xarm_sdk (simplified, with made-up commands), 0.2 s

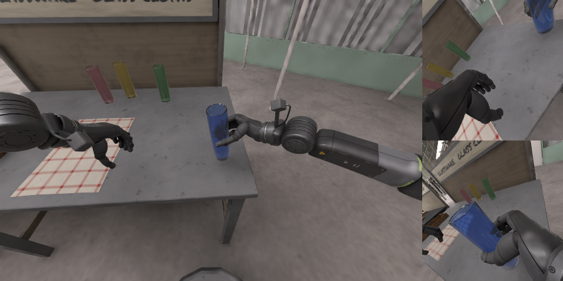R 515 -21 142, -11 89 -45, 99 12 1, 47, tips 15 8 124, 20 69 125, 4 71 126, -13 72 121, -28 66 109. L 442 263 126, 0 0 -100, -94 34 0, 50, tips 15 -14 124, 21 -79 126, 4 -80 125, -12 -80 122, -27 -82 109. Base. Head 0 36. Camera 159 1 472, 71 0 -71, 0 -100 0
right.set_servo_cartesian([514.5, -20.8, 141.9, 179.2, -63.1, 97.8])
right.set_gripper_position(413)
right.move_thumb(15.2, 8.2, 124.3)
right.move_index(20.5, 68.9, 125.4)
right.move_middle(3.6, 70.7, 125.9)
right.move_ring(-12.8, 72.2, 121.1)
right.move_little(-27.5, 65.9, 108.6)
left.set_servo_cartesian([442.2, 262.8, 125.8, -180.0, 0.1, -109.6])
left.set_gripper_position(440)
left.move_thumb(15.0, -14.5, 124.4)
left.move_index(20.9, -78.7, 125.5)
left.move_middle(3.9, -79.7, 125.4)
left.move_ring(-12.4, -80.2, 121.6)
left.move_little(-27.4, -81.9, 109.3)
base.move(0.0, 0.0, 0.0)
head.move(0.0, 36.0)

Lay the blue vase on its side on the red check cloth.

right.set_servo_cartesian([519.0, -16.3, 155.9, 179.3, -55.5, 96.8])
right.set_gripper_position(280)
right.move_thumb(17.4, 39.6, 119.4)
right.move_index(20.3, 50.5, 120.4)
right.move_middle(4.2, 59.3, 122.2)
right.move_ring(-12.6, 69.7, 120.4)
right.move_little(-27.0, 64.9, 108.5)
left.set_servo_cartesian([442.4, 262.9, 125.5, -180.0, 0.0, -109.6])
left.set_gripper_position(439)
left.move_thumb(15.3, -14.6, 124.4)
left.move_index(20.9, -79.0, 125.6)
left.move_middle(4.1, -80.2, 125.4)
left.move_ring(-12.4, -80.0, 121.6)
left.move_little(-28.0, -82.3, 109.3)
